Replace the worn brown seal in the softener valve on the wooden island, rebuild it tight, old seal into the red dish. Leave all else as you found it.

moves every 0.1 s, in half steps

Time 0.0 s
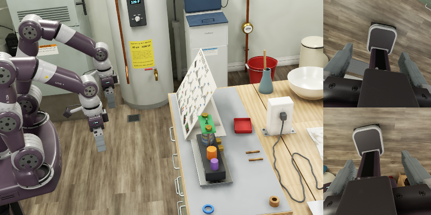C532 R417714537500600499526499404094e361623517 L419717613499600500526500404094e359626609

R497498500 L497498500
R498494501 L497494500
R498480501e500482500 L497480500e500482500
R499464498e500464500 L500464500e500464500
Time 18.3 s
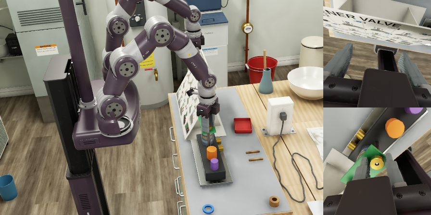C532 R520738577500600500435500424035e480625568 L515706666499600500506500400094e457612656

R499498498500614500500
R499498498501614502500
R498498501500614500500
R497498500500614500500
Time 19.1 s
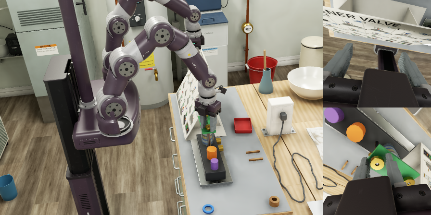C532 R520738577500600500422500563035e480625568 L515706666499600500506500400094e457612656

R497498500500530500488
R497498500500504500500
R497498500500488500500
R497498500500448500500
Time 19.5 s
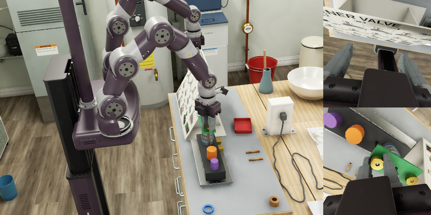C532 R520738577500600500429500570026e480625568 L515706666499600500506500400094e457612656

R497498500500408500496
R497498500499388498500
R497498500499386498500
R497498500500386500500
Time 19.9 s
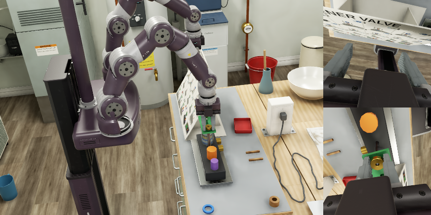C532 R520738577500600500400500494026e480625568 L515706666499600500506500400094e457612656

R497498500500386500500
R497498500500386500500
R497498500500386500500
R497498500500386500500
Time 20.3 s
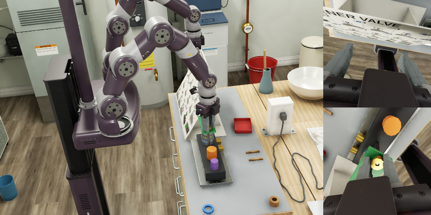C532 R520738577500600500437500422026e480625568 L515706666499600500506500400094e457612656

R497498500500384500500
R497498500500384500500
R496498498500386500500
R496498498500386500500
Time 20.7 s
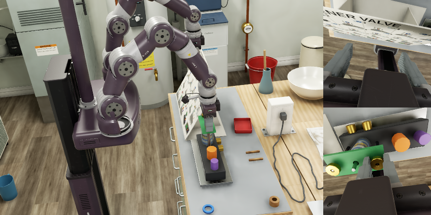C532 R520738577500600500506500400026e480625568 L515706666499600500506500400094e457612656

R496498498500384500500
R496498498500384500500
R496498498500386497500e506496501 Le503502500
R496498498500386497500
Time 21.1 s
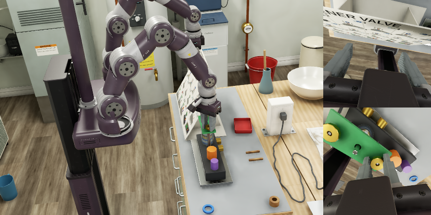C532 R520738578500600500578500438026e480625568 L515706666499600500506500400094e457612656

R496498498499386498500
R496498498497386500500
R496498498499386498500
R496498498499384498500
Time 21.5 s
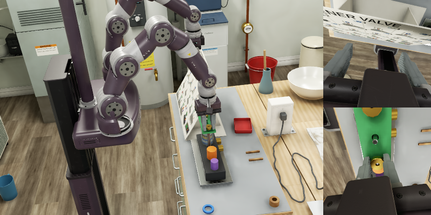C532 R520738578500600500597500526026e480624568 L515706666499600500506500400094e457612656

R498498497499384498500
R498498497499384498500
R498498497500384500500
R499498498500386500500
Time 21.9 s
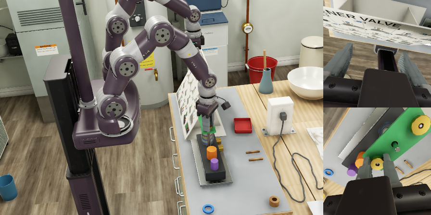C532 R520738578499600500545500589026e480625568 L515706666499600500506500400094e457612656

R499498498499392498500
R499498498500432497500
R499498498500474500500
R499498498500496500500
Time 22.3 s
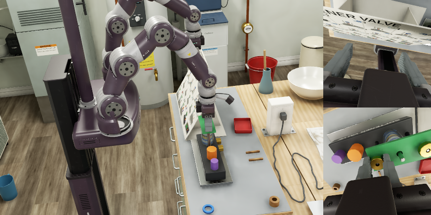C532 R520738577500600500506500600026e480625568 L515706666499600500506500400094e457612656

hold
R499498498500500500510
R497498500500504500509
R497498500500516500500
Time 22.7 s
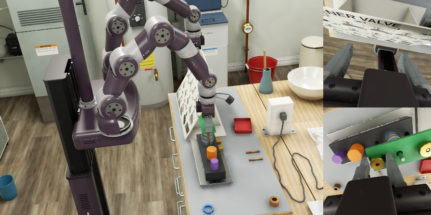C532 R520738577499600500508500600035e480625568 L515706666499600500506500400094e457612656

R497498500500552500500
R499498498500590500500
R499498498500610500500
R497498500500614500500
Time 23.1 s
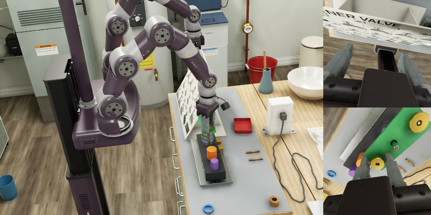C532 R520738577500600500566500575035e480625568 L515706666499600500506500400094e457612656

R497500500500614500500
R497500500500614500500
R497498500500614500500
R497498500500616500500
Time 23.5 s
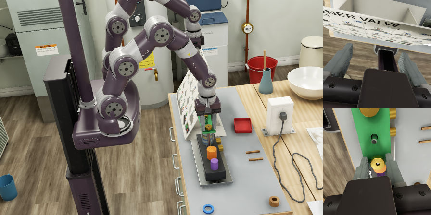C532 R520738577500600500600500501035e480625568 L515706666499600500506500400094e457612656

R497498500501614502500
R499498498501614502500
R499498498500614500500
R497500500500614500500
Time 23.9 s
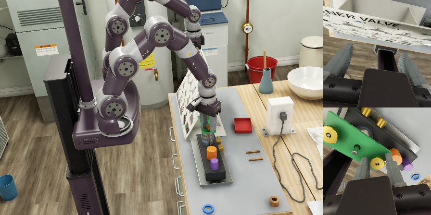C532 R520738577500600500568500427035e480625568 L515706666499600500506500400094e457612656

R497500500500614500500
R497498500501614502500
R497498500501614502500
R499498498500612500500
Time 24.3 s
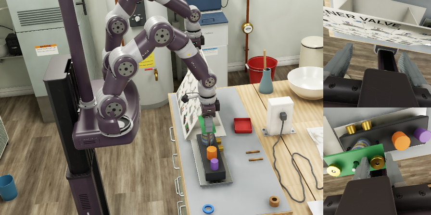C532 R520738577500600500492500400035e480625568 L515706666499600500506500400094e457612656

R499498498500612500500
R497498500500614500500
R497498500500614500500
R497498500502614499500
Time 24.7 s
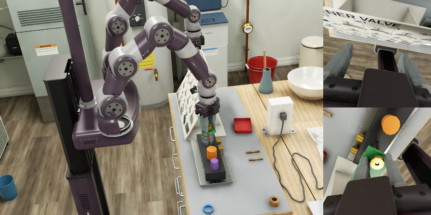C532 R520738577500600500421500439035e479625568 L515706666499600500506500400094e457612656

R499498498502614499500
R499500498500614500500
R497500500501614502500
R497498500500612500500
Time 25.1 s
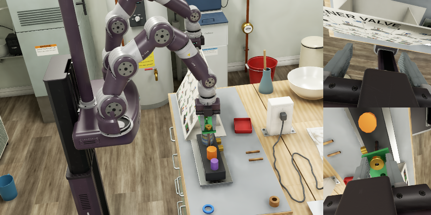C532 R520738577500600500402499518035e480625568 L515706666499600500506500400094e457612656

R499498498500614500500
R497498500500608500500
R497498500500570500500
R497498500500530500488
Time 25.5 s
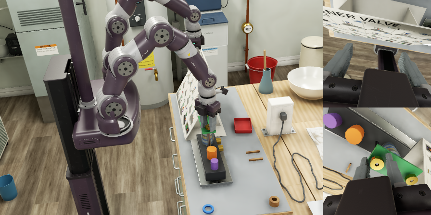C532 R520738577500600500430500572033e479625568 L515706666499600500506500400094e457612656

R499498498502504499500
R497498500500488500500
R497498500499448498500
R497498500499408498496
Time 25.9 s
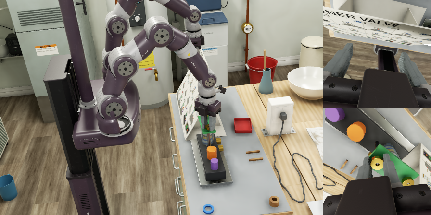C532 R520738577500600500415500553026e479625568 L515706666499600500506500400094e457612656

R497498500500388500500
R497498500500386500500
R497498500500386500500
R497498500500386500500
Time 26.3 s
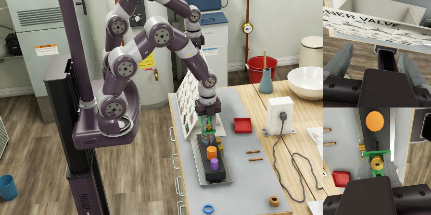C532 R520738577500600500404500473026e479625568 L515706666499600500506500400094e457612656

R497498500500386500500e506496501 Le503502500
R497498500500386500500
R497498500499384498500
R497498500500384497500
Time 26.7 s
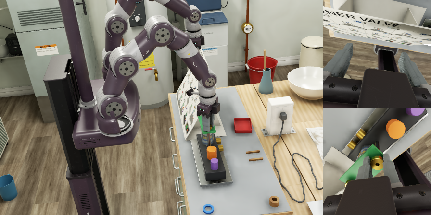C532 R520738577500600500446500416026e480624568 L515706666499600500506500400094e457612656

R496498498500386500500
R496498498500386500500
R496498498500384500500
R496498498500384500500
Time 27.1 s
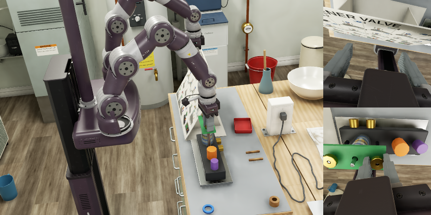C532 R520738577500600500537500407026e480624568 L515706666499600500506500400094e457612656

R496498498499386498500
R496498498499386498500
R496498498499386498500
R496498498499386498500
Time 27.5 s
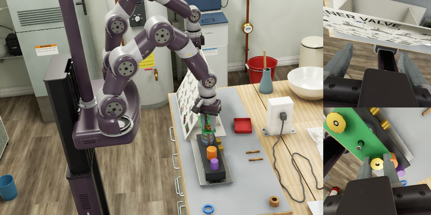C532 R520738578500600501594500465026e480624568 L515706666499600500506500400094e457612656

R496498498499386498500
R496498498499386498500
R496498498499386498500
R496498498499384498500
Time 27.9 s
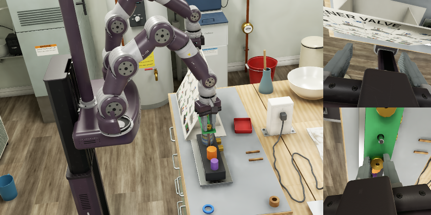C532 R520738578500600500589500545026e479625568 L515706666499600500506500400094e457612656

R496498498499384498500
R496498498499386498500
R496498498499386498500
R497498500500392500500
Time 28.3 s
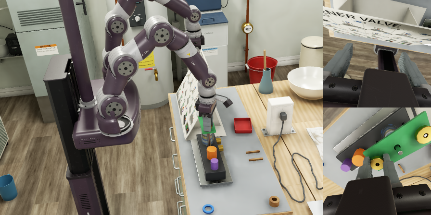C532 R520738577500600500526500596026e479624568 L515706666499600500506500400094e457612656

R497498500500430500500
hold
R497498500500496500500
hold
R497498500500500500510
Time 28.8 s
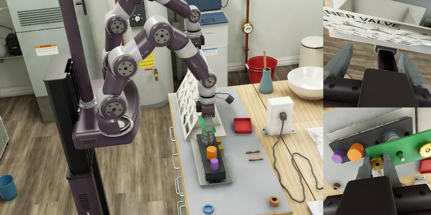C532 R520738577500600500506500600026e479625568 L515706666499600500506500400094e457612656

R497498500500504500509
R499498498500516500500
R499498498500550500500
R499498498500584500500
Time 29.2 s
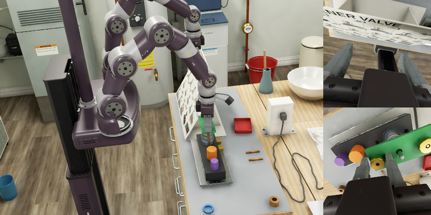C532 R520738577500600500522500598035e479625568 L515706666499600500506500400094e457612656

R499498498500602500500
R499498498500606500500
R497500500500606500500
R497500500500606500500
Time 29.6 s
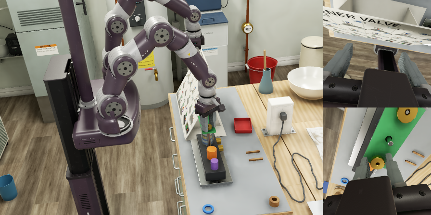C532 R520738577500600500583500556035e479625568 L515706666499600500506500400094e457612656

R497498500500606500500
R497498500500606500500
R497498500500606500500
R499498498500606500500
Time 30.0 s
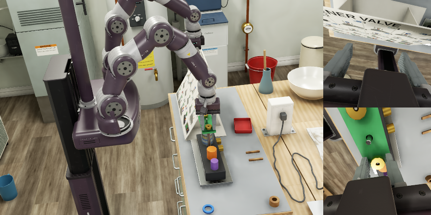C532 R520738577500600500600500492035e479625568 L515706666499600500506500400094e457612656

R499498498501606502500
R497500500503606500500
R497500500500606500500
R497498500500606500500
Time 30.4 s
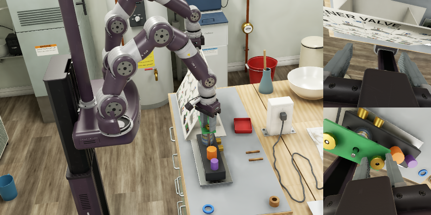C532 R520738577500600500565500424035e479625568 L515706666499600500506500400094e457612656

R497498500500606500500
R497498500501606502500
R497498500501606502500
R499498498500606500500
